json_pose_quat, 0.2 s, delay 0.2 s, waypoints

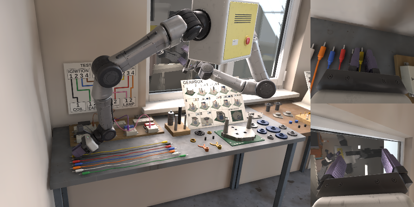R 283 -63 1185, 85 20 48, -52 38 76, 94. L 341 617 782, 37 75 -54, 90 -44 0, 17. Base. Camera -616 1082 1411, 65 -67 -35, -71 -70 3
{"right": {"position": [0.283, -0.063, 1.185], "rotation": [0.689, 0.206, 0.466, 0.515], "gripper": 0.094}, "left": {"position": [0.341, 0.617, 0.782], "rotation": [0.252, -0.746, -0.464, -0.406], "gripper": 0.017}, "base": [0.000, 0.000, 0.000]}

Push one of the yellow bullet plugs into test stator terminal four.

{"right": {"rotation": [0.686, 0.202, 0.471, 0.517]}, "left": {"position": [0.341, 0.617, 0.781], "rotation": [0.252, -0.746, -0.463, -0.406], "gripper": 0.000}, "base": [0.000, 0.000, 0.001]}
